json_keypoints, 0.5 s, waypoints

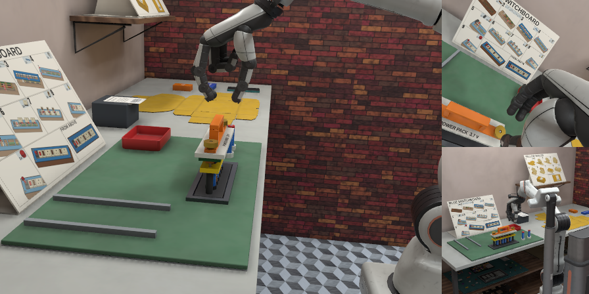R 540 -62 186, 0 1 -100, 99 -15 0, 36, tips 22 37 177, 33 95 178, 9 95 178, -14 57 94, -30 56 85. Base. Camera 439 895 368, 10 -95 -30, -99 -12 4
{"arm": {"points": [539.7, -63.4, 306.0, 512.0, -58.3, 185.9, 567.9, -66.6, 186.0], "thumb": [21.6, 37.4, 176.8], "index": [33.5, 94.9, 177.9], "middle": [9.1, 95.4, 178.2], "ring": [-14.2, 57.0, 93.9], "little": [-29.9, 55.7, 84.6]}, "base": [0.0, 0.0, 0.000]}

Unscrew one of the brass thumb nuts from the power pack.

{"arm": {"points": [540.8, -62.4, 296.0, 519.6, -43.7, 176.0, 562.4, -80.7, 176.0], "thumb": [21.5, 37.0, 176.7], "index": [33.5, 95.1, 177.9], "middle": [9.1, 95.1, 178.0], "ring": [-14.3, 57.1, 94.2], "little": [-29.4, 55.7, 84.7]}}
